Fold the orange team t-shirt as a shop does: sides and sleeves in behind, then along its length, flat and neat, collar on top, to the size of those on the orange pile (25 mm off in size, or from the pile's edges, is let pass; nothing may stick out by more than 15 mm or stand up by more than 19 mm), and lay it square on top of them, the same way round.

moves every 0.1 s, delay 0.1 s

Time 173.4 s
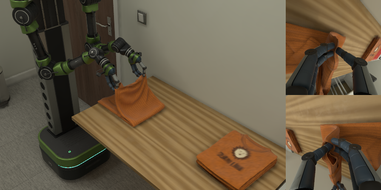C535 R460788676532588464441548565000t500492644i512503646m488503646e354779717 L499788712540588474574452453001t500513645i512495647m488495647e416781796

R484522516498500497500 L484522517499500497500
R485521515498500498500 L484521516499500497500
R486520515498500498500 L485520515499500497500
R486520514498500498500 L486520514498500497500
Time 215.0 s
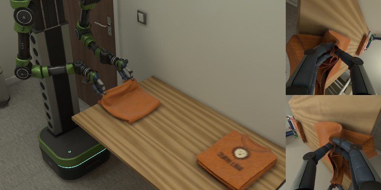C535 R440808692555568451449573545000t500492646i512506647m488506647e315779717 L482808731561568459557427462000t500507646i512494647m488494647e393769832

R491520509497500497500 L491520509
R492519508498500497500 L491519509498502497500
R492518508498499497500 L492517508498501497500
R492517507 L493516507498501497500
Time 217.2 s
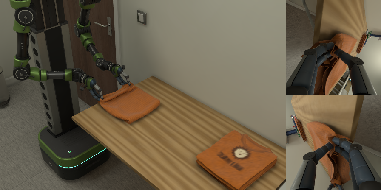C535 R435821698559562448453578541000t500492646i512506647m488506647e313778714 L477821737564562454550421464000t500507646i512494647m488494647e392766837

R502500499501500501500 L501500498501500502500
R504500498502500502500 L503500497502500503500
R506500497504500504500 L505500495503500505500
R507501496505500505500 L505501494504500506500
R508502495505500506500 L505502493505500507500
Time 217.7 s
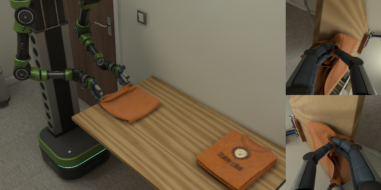C535 R436821697557564449452577542000t500492646i512506647m488506647e314778714 L478821736562564455552423463000t500507646i512494647m488494647e391767836

R508503495505500506500 L505504492505500507500
R508505496505500506500 L505506493504501506500
R506507497504500505500 L505507494503501505500
R505509497503500504500 L504509495503501504500
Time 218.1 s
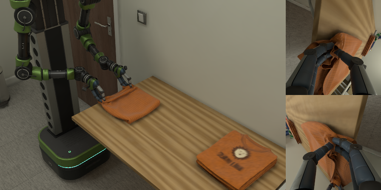C535 R438822696554570453447571546000t500492646i512506647m488506647e316779716 L479822734558570459557429459000t500507646i512494647m488494647e392769832

R503509498502500503500 L503509496502500503500
R502507498
hold
R500502500501500500500
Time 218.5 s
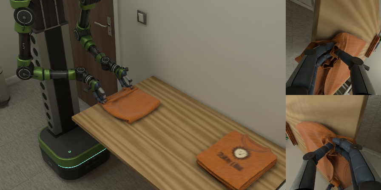C535 R439825695550574455444567549000t500492646i512506647m488506647e318779717 L480825732554574460560433457000t500507646i512494647m488494647e392770830

L500502500
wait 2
R499501501 L499502501
R498501502 L498502503
R496501504 L496501505
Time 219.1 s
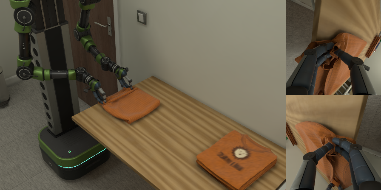C535 R439825695550574456444567549000t500492646i512506647m488506647e318779717 L480825733554574460560433457000t500507646i512494647m488494647e392770830

R495501505 L495501506
R494501507 L494501507
R493501507 L493501508
R493501507 L493501508
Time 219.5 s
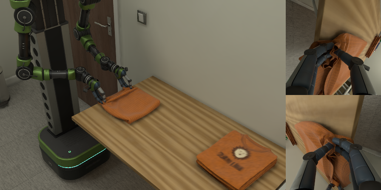C535 R438825696550574456444567549000t500492646i512506647m488506647e317779716 L479825734554574460560433457000t500507646i512494647m488494647e392769831

R493501507 L493501507
R494500505 L495501505
R496500504 L496500504
hold
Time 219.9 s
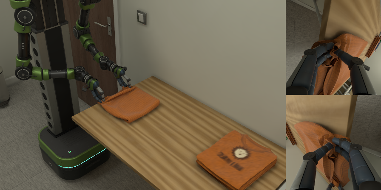C535 R436825699550574456444567549000t500492646i512506647m488506647e316779715 L477826736554574460560433457000t500507646i512494647m488494647e391768833

R499499501 L499499502
R498493499 L500494501
R498486498 L501487501
R498480498 L501480501501499500500
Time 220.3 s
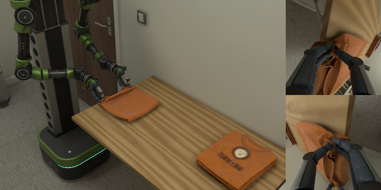C535 R436825699550574456444567549000t500492646i512506647m488506647e315779715 L477825737554574460560433457000t500507646i512494647m488494647e390767834

R498476497 L501476501
R499473497 L501474500500499500500
R499472496 L502473500500499500500
R501470495500500501500 L503471499
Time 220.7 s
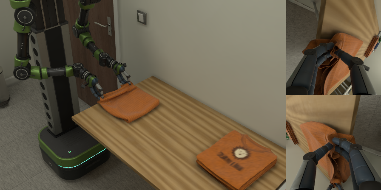C535 R435818698550574456444567549000t500492646i512506647m488506647e313778715 L477818737555574461561433457000t500507646i512494647m488494647e389767835

R503470494 L505469497501499501500
R506468492501500501500 L507468495501498501500
R508467490501500501500 L509467492501498502500
R511466487502500502500 L511466489501499502500
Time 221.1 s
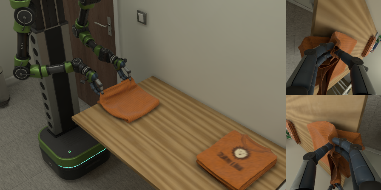C535 R436808696549575456443566549000t500492646i512506647m488506647e313778716 L479809736555575463562434457000t500507646i512494647m488494647e389767835

R513466485 L514466486501499502500
R515465483501500502500 L516465484502499502500
R516465481501500502500 L517465482502499502500
R518465480501501502500 L518465480502499502500
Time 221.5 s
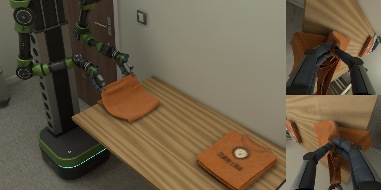C535 R440798692548577458442564551000t500492646i512506647m488506647e318779718 L483798732554577464564436458000t500507646i512494647m488494647e392770830

R518466479502501502500 L519466480501499502500
R519467478502500502500 L520467479502500502500
R519467478502500502500 L521467479502500503500
R519468477502500502500 L521467478502500503500
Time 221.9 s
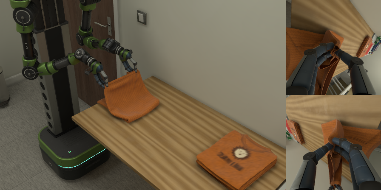C535 R446787685546579459441561552000t500492646i512506647m488506647e328781720 L489787726552579467566438457000t500507646i512494647m488494647e398776819

R520468477502500502500 L522468478502500503500
R521469475502500503500 L522468477502500503500
R522470475502500503500 L523469476502500503500
R523472474502500503500 L524471475502500503500
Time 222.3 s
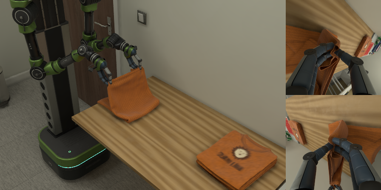C535 R453777677544581461439558554000t500492646i512506647m488506647e341781719 L496777719549581468568441456000t500507646i512494647m488494647e409780805

R523474474502500502500 L524473475502500503500
R523475473502500502500 L524475475502500503500
R522477473502500502500 L524476474501500503500
R522479474502500502500 L524479474501500502500
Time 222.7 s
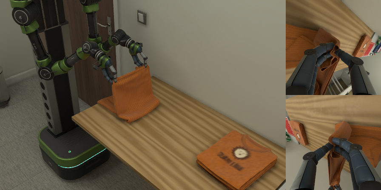C535 R459770670541583463437555555000t500492646i512506647m488506647e356779715 L503770711547583470570445455000t500507646i512494647m488494647e421781789

R522481474 L524481475501500502500
R522483474501500501500 L524483476501500502500
R522485475501500501500 L523484476
R522486475501500501500 L522485476501500501500
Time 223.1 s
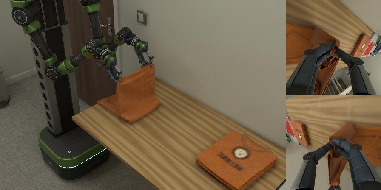C535 R468763660539585465436553556000t500492646i512506647m488506647e367775710 L512763702544585472572448454000t500507646i512494647m488494647e431779777

R521488476501500501500 L522487476501500501500
R520490477501500501500 L521490477
R519492478501500501500 L520492478501500501500
R518494479 L518494479
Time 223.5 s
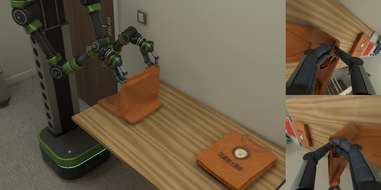C535 R475759652538586466435551557000t500492646i512506647m488506647e377771705 L520759694543586473573449453000t500507646i512494647m488494647e440775768

R517495480 L517495481
R516496482 L516496482
R514497484 L514497484
R509498489 L509498489
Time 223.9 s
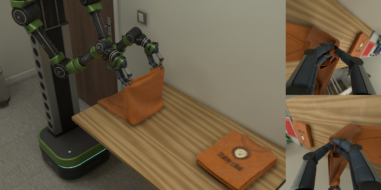C535 R481758645537587467435550557000t500492646i512506647m488506647e382767701 L526758687542587473573450453000t500507646i512494647m488494647e445771762

hold
hold
L499498500
hold
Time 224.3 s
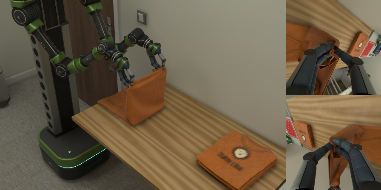C535 R484758642537587467435550557000t500492646i512506647m488506647e384765699 L528757684542587473573450453000t500507646i512494647m488494647e447770760

hold
hold
hold
R498498501
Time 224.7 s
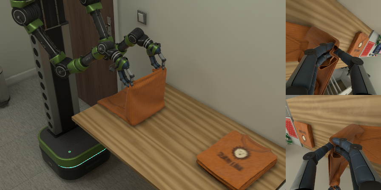C535 R484758642537587467435550557000t500492646i512506647m488506647e384765699 L528757684542587473573450453000t500507646i512494647m488494647e447770760

R497498501
hold
hold
hold
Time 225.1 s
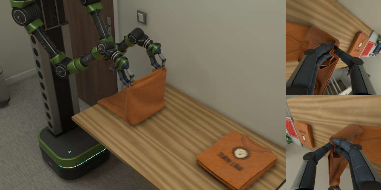C535 R483757643537587467435550557000t500492646i512506647m488506647e384765699 L528757684542587473573450453000t500507646i512494647m488494647e447770760

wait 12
L498499501
R498499501
R497499502 L497499502 B502500500
R496499503 L495499503 B504500500
R495499504 L495499504 B505500500
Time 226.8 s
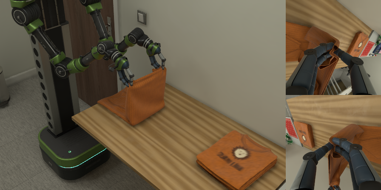C535 R483757643537587467435550557000t500492646i512506647m488506647e384765699 L528757684542587473573450453000t500507646i512494647m488494647e447770759

R493500505 L494499505 B506501500
R491499507 L492499507 B507501500
R490499508 L490499509 B509501500
R489499509 L489499509 B510501500
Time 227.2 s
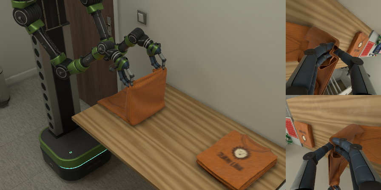C535 R484757642537587467435550557000t500492646i512506647m488506647e385766698 L529757684542587473573450453000t500507646i512494647m488494647e448771759

R488499509 L488499509 B511501500
R487500510 L487500510 B511500500
R486499512 L486499512 B512501500
R484499513 L485499513 B514501500
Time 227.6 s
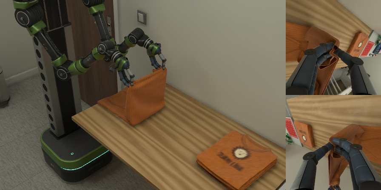C535 R484757642537586467435550557000t500492646i512506647m488506647e386768697 L529757684542587473573450453000t500507646i512494647m488494647e449772758

R484498514 L485498514 B515501500
R484500514 L485500514 B515501501
R483500514 L483499514 B515501500
R482499515 L482499516 B516501500
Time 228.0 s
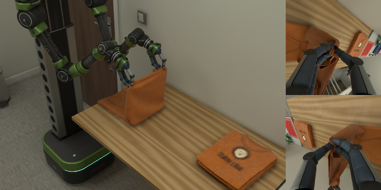C535 R484757642538586467435550557000t500492646i512506647m488506647e387770695 L529757684542587473573450453000t500507646i512494647m488494647e450774757

R481499515 L481499516 B516501500
R482499515 L482499516 B516502500
R482500516 L482499515 B516502500
R482499516 L482499516 B517501500
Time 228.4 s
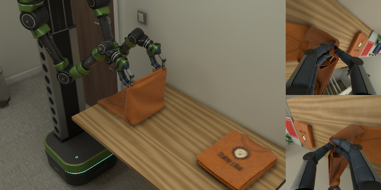C535 R484757642538586467435550557000t500492646i512506647m488506647e388773692 L529757684542586473573450453000t500507646i512494647m488494647e452776756

R482500516 L482500516 B517501500
R481499515 L482500515 B516501500
R482499515 L482499515 B515501500
R482499516 L482499516 B515501501
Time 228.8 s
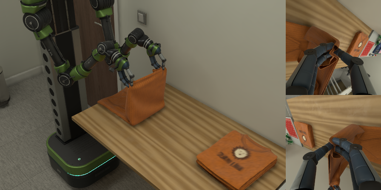C535 R483757642538586467435550557000t500492646i512506647m488506647e389775690 L528757683542587473573450453000t500507646i512494647m488494647e453778755

R482499515 L483499515 B515501501
R484500514 L484499514 B515501500
R485500513 L485499513 B514501500
R485500512 L486499512 B512501500
